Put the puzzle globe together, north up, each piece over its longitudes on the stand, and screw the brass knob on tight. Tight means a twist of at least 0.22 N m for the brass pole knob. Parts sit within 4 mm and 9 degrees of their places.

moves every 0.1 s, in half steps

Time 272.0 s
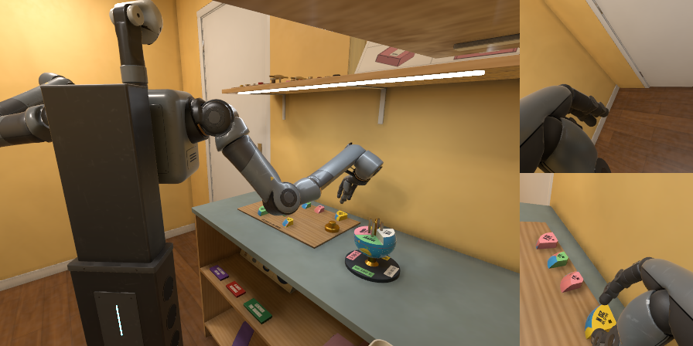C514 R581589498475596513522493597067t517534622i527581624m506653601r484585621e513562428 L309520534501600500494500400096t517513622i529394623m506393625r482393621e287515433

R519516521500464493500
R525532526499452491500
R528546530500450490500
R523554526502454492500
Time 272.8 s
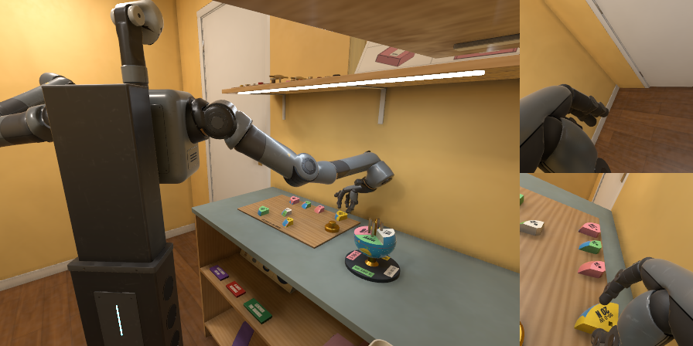C514 R588603506480598503472492596067t517534622i527581624m506653601r484585621e529545447 L309520534501600500494500400096t517513622i529394623m506393625r482393621e287515433

hold
hold
R497506509
R494514519
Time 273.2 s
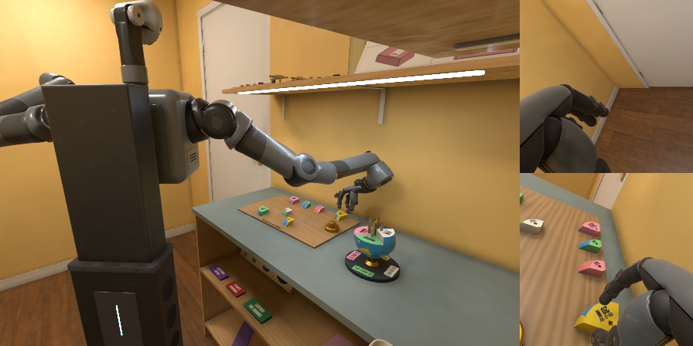C514 R588604506481598503472492596067t517534622i527581624m506653601r484585621e528546447 L309520534501600500494500400096t517513622i529394623m506393625r482393621e287515433

R490522528
R490530531
R494532523
R498530511
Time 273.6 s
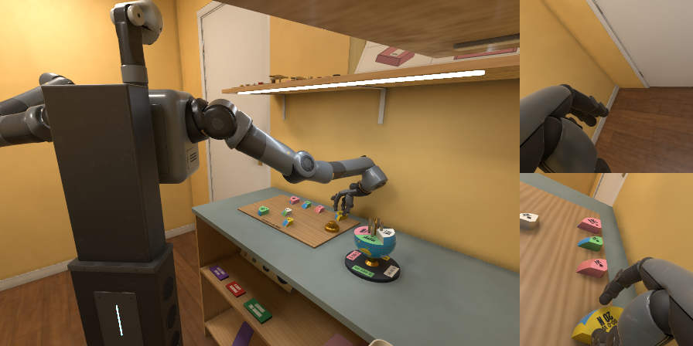C514 R586610512480598502472492596067t517534622i527581624m506653601r484585621e528544454 L309520534501600500494500400096t517513622i529394623m506393625r482393621e287515433

R499524503
R497524499
R498524501t498499501
hold
